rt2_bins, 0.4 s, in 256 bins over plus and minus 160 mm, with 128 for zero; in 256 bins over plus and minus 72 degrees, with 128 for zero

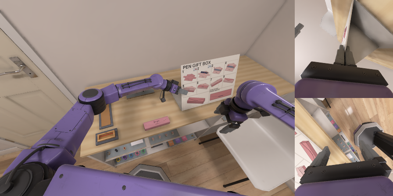R 405 -311 932, 0 0 -100, -100 -1 0, 94. L 602 -164 899, 14 -89 -44, 78 37 -50, 7. Base. Head 8 52. Camera 125 9 1412, 61 9 -79, 14 -99 0

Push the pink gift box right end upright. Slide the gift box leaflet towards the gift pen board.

0 128 128 128 128 128 128 1 107 181 129 128 128 128 255 128 128 128 128 128
